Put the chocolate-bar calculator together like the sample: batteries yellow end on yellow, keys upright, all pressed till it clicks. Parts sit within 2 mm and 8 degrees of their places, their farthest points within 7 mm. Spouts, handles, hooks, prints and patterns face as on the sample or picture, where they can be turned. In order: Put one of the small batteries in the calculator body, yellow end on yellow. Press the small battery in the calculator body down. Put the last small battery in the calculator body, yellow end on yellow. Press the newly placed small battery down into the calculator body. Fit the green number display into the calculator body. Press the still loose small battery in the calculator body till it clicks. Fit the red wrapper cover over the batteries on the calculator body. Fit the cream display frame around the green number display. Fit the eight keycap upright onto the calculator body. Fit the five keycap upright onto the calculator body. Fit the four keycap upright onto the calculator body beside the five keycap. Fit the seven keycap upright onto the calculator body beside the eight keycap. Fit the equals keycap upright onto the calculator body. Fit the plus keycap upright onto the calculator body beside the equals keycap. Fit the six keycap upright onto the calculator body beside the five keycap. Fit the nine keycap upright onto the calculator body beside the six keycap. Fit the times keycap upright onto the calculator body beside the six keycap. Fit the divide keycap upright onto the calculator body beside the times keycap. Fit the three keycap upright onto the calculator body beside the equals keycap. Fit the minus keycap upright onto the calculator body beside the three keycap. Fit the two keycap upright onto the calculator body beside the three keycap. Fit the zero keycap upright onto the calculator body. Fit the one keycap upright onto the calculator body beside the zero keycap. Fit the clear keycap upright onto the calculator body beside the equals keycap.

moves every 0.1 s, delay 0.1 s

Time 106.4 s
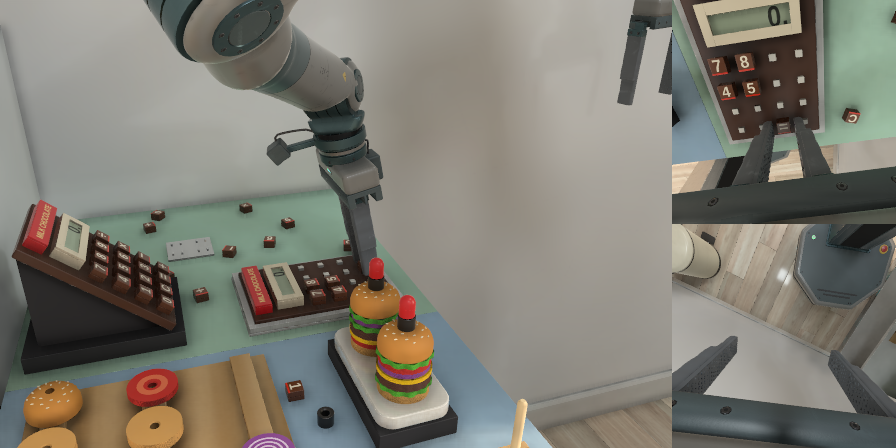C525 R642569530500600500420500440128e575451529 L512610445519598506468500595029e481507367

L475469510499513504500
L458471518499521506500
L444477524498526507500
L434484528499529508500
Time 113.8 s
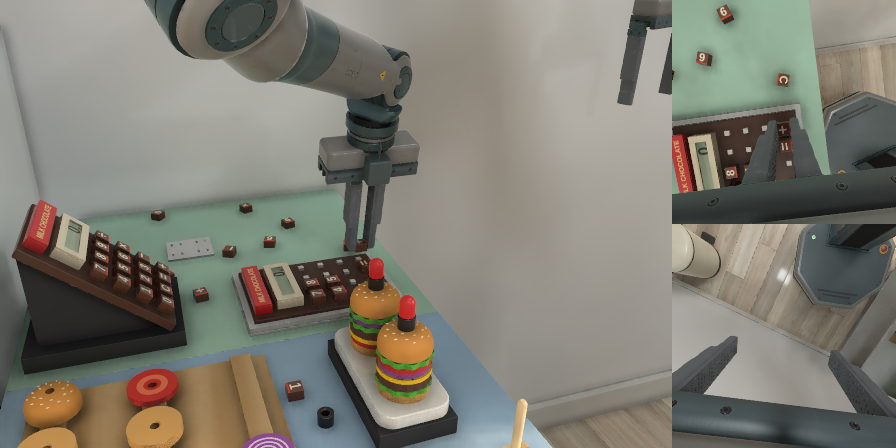C525 R642569530500600500420500440128e575451529 L509606452493598519595500532017e479506369

L501519500
L501520499
L501517499
L501508499
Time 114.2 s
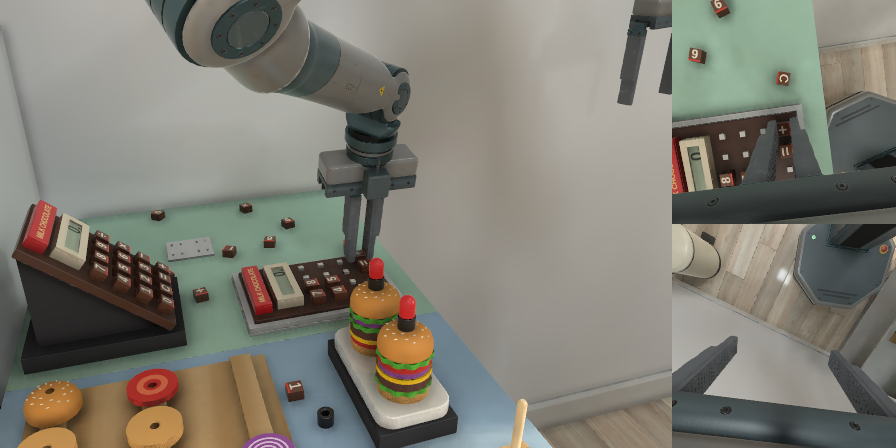C525 R642569530500600500420500440128e575451529 L509610452493598519595500532017e480508370

L501501499
L501499499
hold
hold
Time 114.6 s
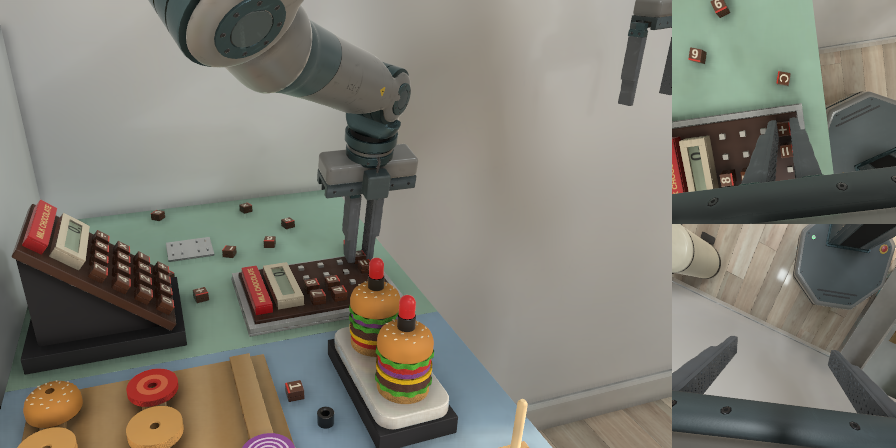C525 R642569531500600500420500440128e575451528 L509610452493598519595500532017e480508370

hold
hold
hold
hold
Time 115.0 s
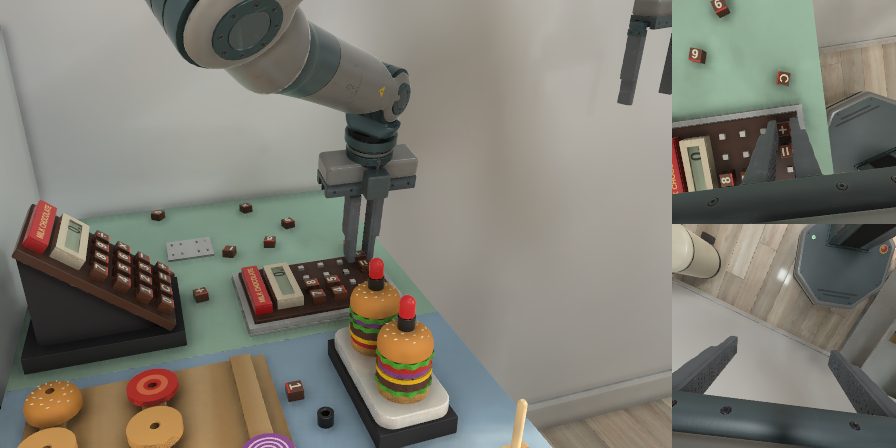C525 R642569531500600500420500440128e575451529 L509610452493598519595500532017e480508370

hold
hold
L500500499
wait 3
L501500499499500500512
hold
L501500500
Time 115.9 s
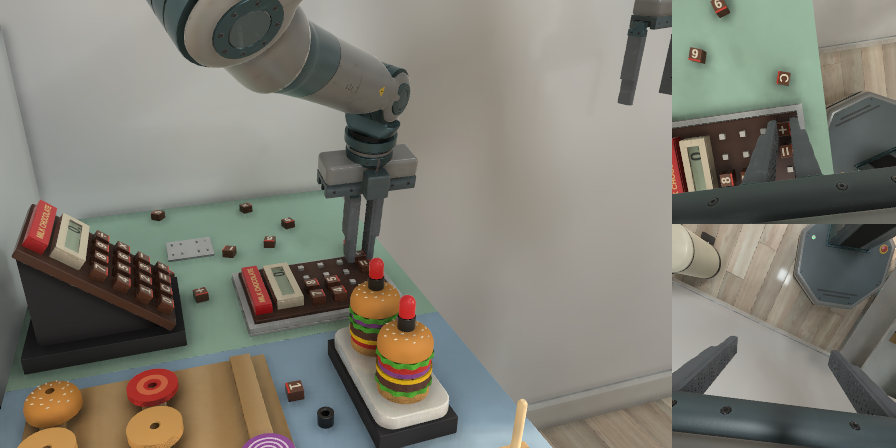C525 R642569531500600500420500440128e575451528 L508611452493598519595500532022e480508370

hold
L501494500
L501485500
L496476508500507500500
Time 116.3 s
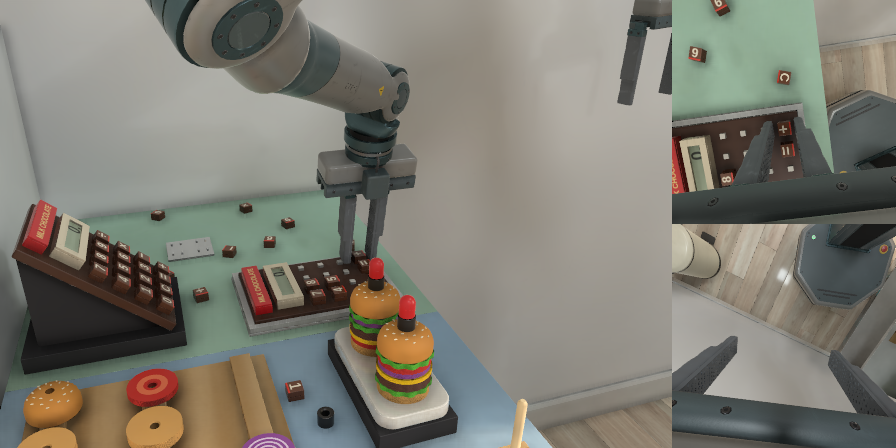C525 R642569530500600500420500440128e575451528 L508610452493598518595500532029e480508370

L487471521498520499500
L475472537495533499500
L465477551493544499500e480481550
L458483560492550500500e482485563
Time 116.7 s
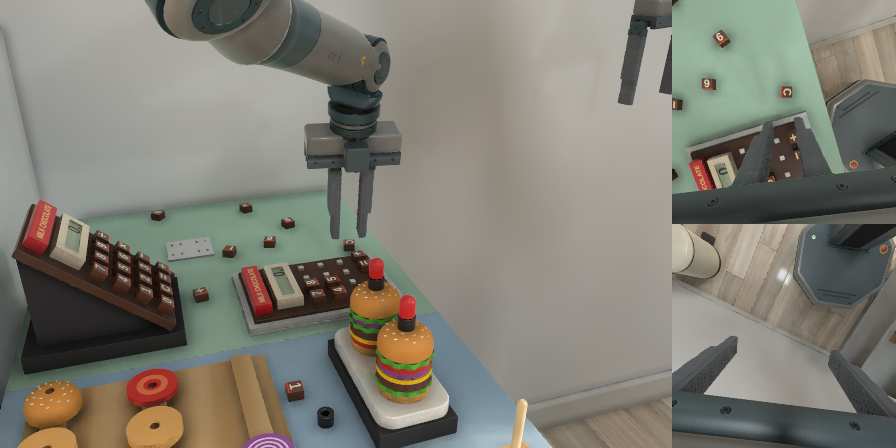C525 R642569530500600500420500440128e575451529 L503602458498599516599501511029e477503373

L454488565492552501500e486488571
L453498564492553503500
L454511562493554504500
L461524551494551505500
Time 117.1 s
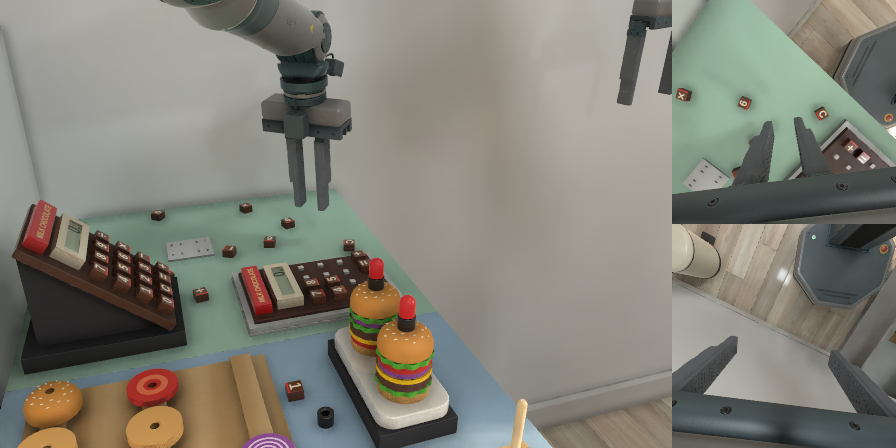C525 R642569531500600500420500440128e575451529 L488600478503600507590500456029e471500393

L472533536495544505500
L484535520497532504500
L493531509499519503500
L498522503
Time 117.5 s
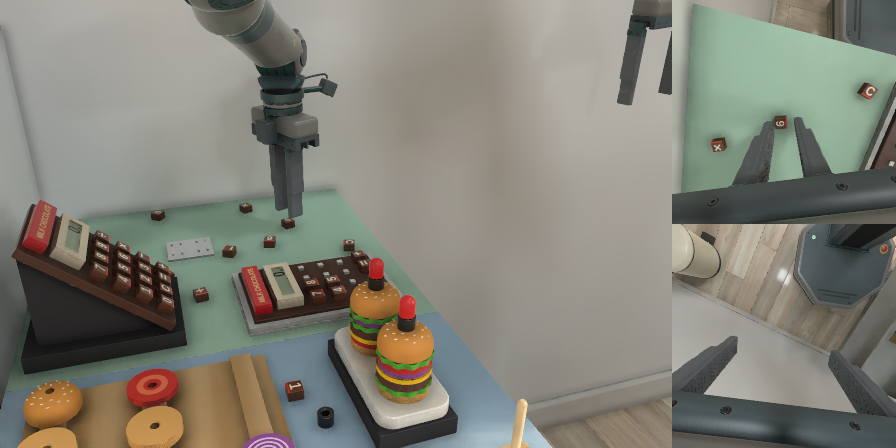C525 R642569531500600500420500440128e575451528 L479610489501600500562499421029e474503413

L500512500
L501505499500501501500
hold
hold
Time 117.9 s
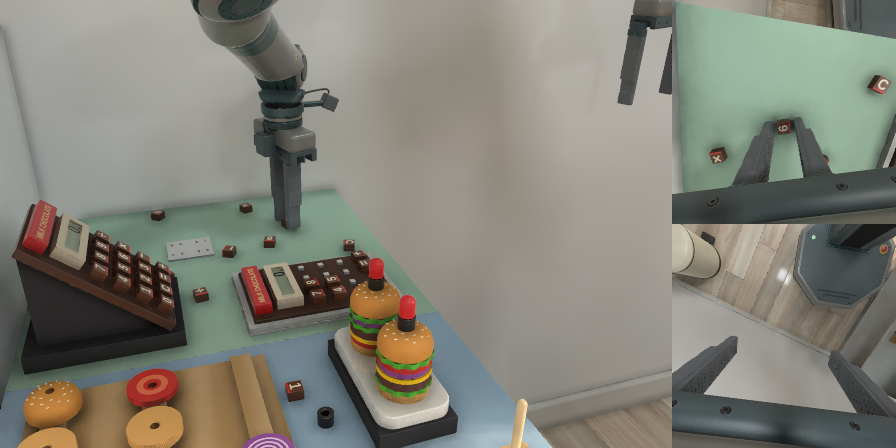C525 R642569530500600500420500440128e575451528 L478614490500600500558500418029e475505415

hold
L502499500500500500471
hold
hold
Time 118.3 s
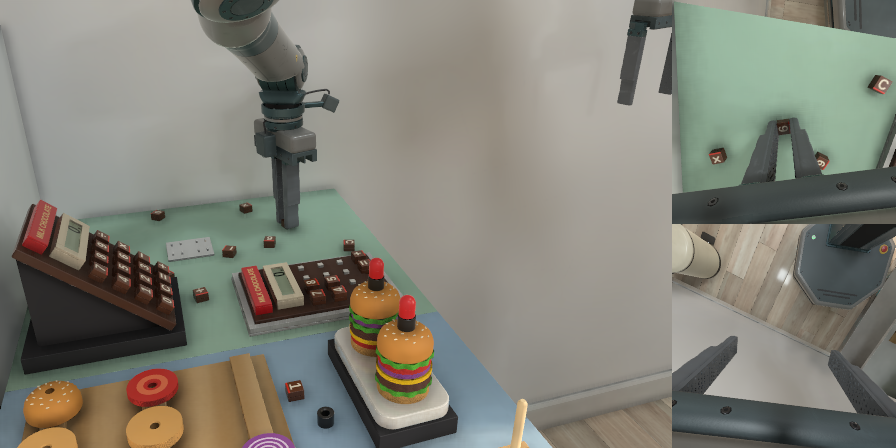C525 R642569531500600500420500440128e575451528 L478615490500600500558500418017e475505415

hold
L501497500
L501490500
L502481497500498501500
L506473484500487501500
L512469468500473500500
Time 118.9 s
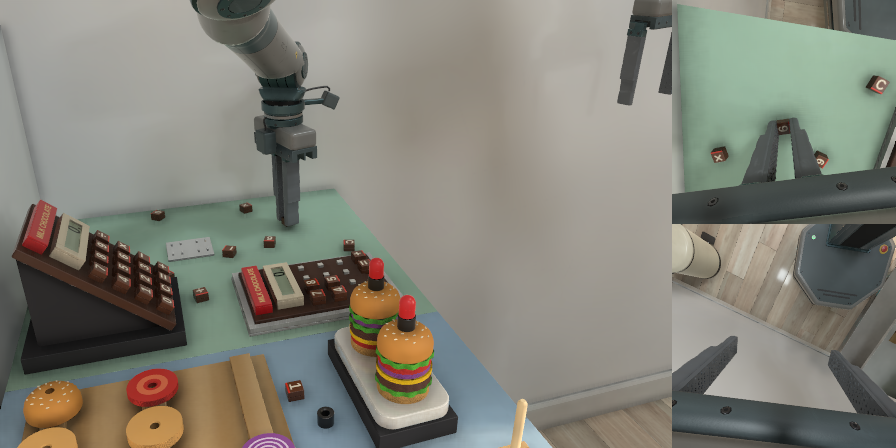C525 R642569531500600500420500440128e575451528 L478613490500600500558500419016e475504415

L519472449500460500500
L524478435500453500500
L527486426500449500500
L528491422500447500500e499490433
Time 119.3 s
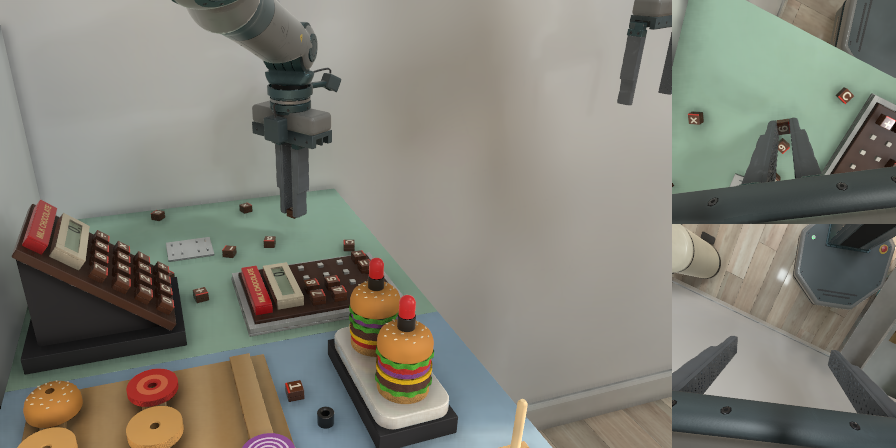C525 R642569531500600500420500440128e575451528 L483604477499600500582501443016e472501401

L529495421500446499500
L529499423500447499500
L525506434500453499500
L520510449500462500500
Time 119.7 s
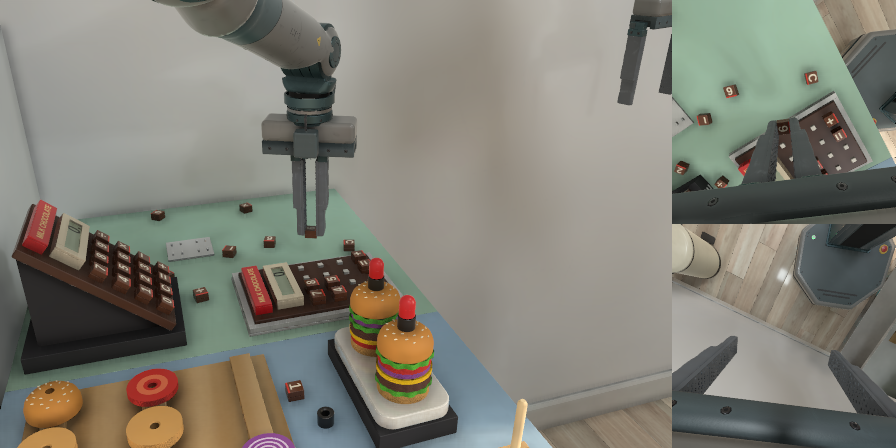C525 R642569530500600500420500440128e575451529 L492602453500600500600500497016e473498379

L513510468500475500500
hold
L503502494
L502500498499498500500
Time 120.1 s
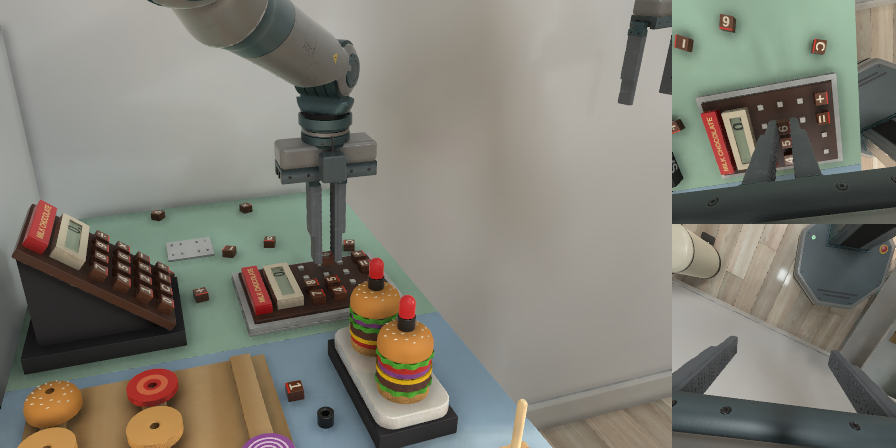C525 R642569530500600500420500440128e575451529 L497605440500600500595500530016e475497369

hold
hold
hold
L500505500
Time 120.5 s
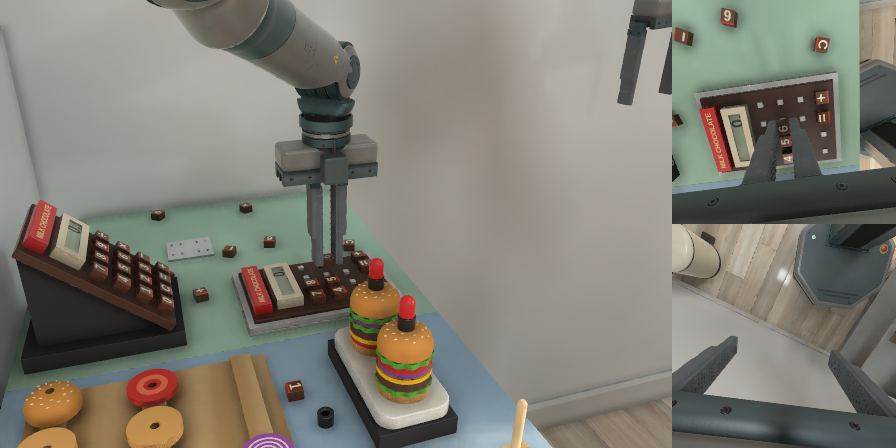C525 R642569531500600500420500440128e575451529 L497606440500600500595500532016e475497369

L500511500501501500500
L500517500
L501519500
L501519500
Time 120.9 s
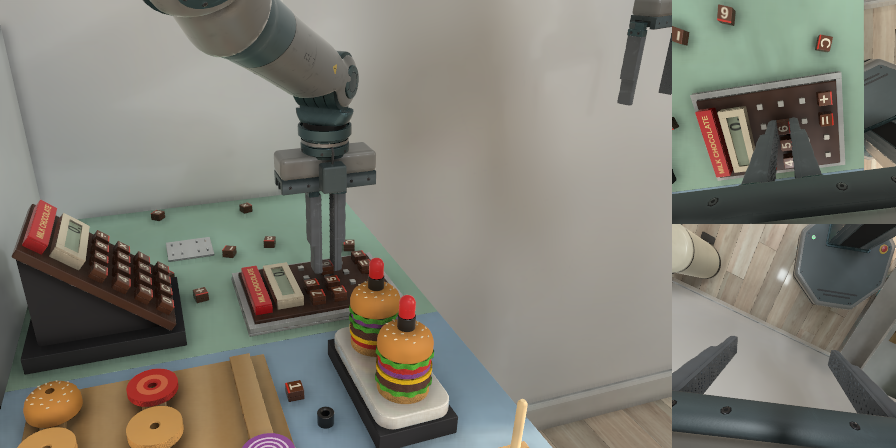C525 R642569530500600500420500440128e575451529 L497609440500600500595500532016e476498369

L501517499
L501509499
L501502499
L501500499
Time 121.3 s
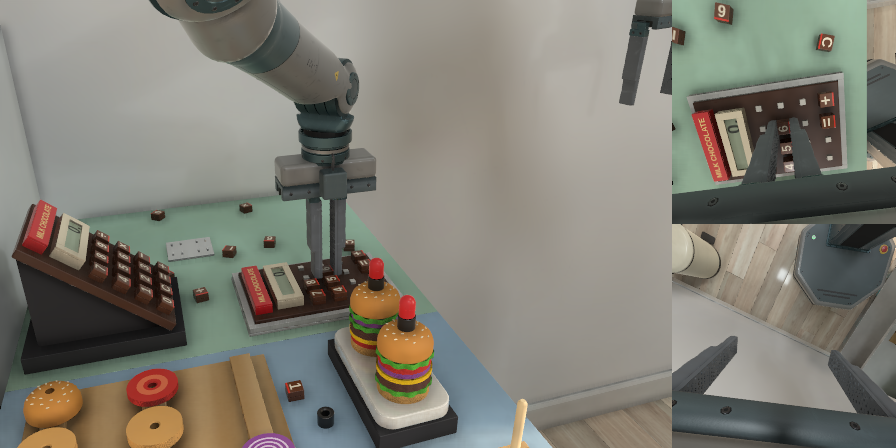C525 R643569530500600500420500440128e575451528 L497611440500600500595500531016e476500370

hold
hold
hold
hold
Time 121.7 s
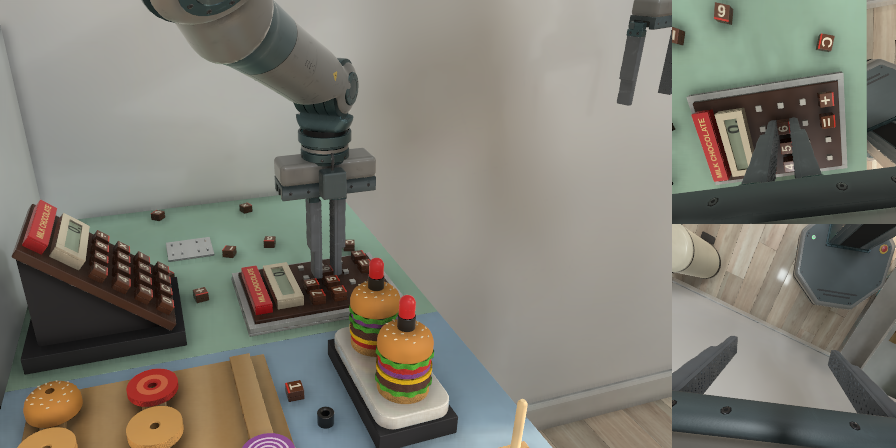C525 R642569531500600500420500440128e575451528 L497611440500600500595500531016e476500370

hold
L501500499500500500512
hold
hold
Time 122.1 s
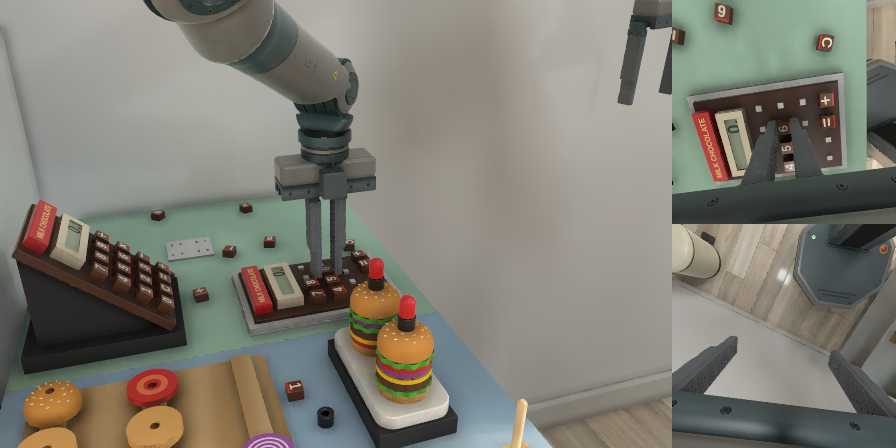C525 R642569531500600500420500440128e575451529 L497611440500600500595500531029e476500370

hold
L501497500
L501489500e496493501
L500480502
L493476511500503501500
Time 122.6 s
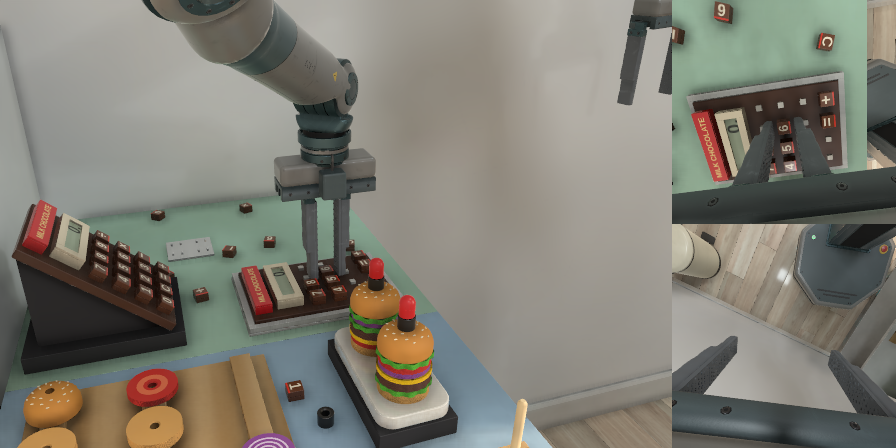C525 R642569530500600500420500440128e575451529 L497610440500600500595500531028e476499370

L485477523500507500500
L476483536500511500500
L469490545500513500500
L465495550500514500500
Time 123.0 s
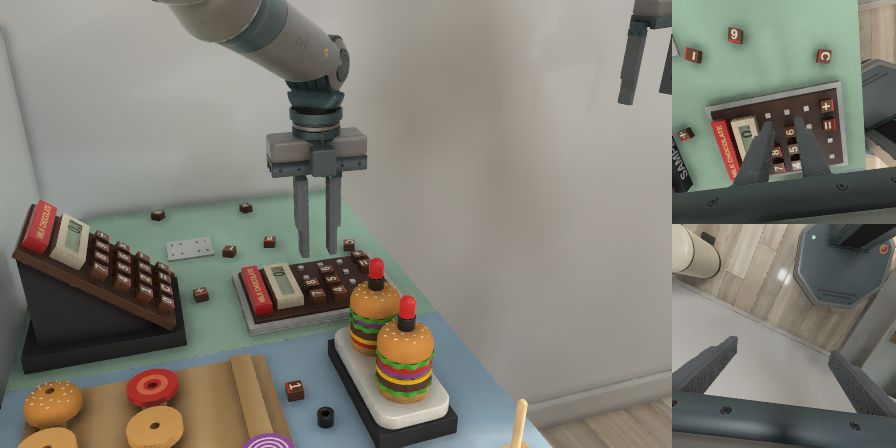C525 R642569530500600500420500440128e575451529 L493604445500600500597500526028e474497372

L464499552500515500500
L464505551500515500500
L466511549500515501500e500510547
L473517540500513501500
